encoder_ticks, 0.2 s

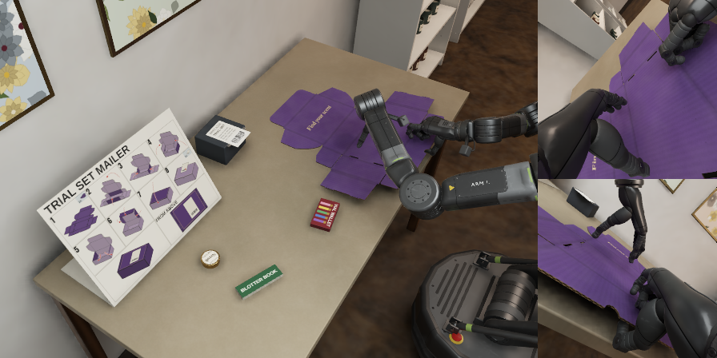R joints 26 19 -62 122 -27 -85 62, 431 -27 19, 43 1 -90, 90 1 43, 29, tips 16 17 107, 16 77 108, 6 43 74, -10 40 66, -21 39 60. L joints 63 22 -53 76 73 -68 -44, 579 46 53, 17 0 -99, -17 98 -2, 96, tips 16 12 123, 21 -106 124, 4 -106 125, -13 -107 122, -28 -104 102. Torso joints 243. Base. Camera 170 1196 1089, 38 -57 -73, -83 -55 0
2343,2266,1346,3440,1736,1076,2748,29,16,17,107,16,77,108,6,43,74,-10,40,66,-21,39,60,2768,2297,1444,2914,2884,1272,1546,96,16,12,123,21,-106,124,4,-106,125,-13,-107,122,-28,-104,102,243,0,0,2048

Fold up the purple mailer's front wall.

2343,2266,1346,3438,1737,1077,2748,28,16,17,107,16,77,108,6,43,74,-10,40,66,-21,39,60,2730,2323,1445,2944,2881,1288,1541,96,16,12,122,21,-106,125,4,-106,125,-13,-107,122,-28,-104,102,243,0,0,2048
